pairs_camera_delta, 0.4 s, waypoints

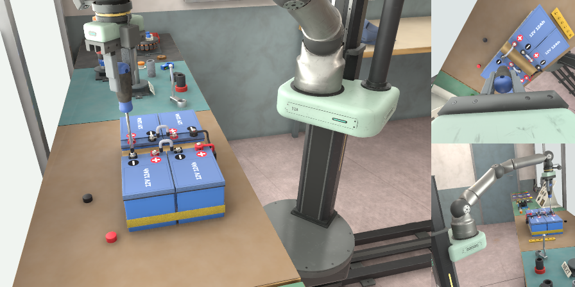R -184 -122 748, 0 87 50, 51 -43 74, 31. Camera 1312, -1 -87 -50

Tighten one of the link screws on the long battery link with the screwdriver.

position x=+1 y=+2 z=+2 rotation rx=+0.2 ry=+47.2 rz=+26.9 grip=-30
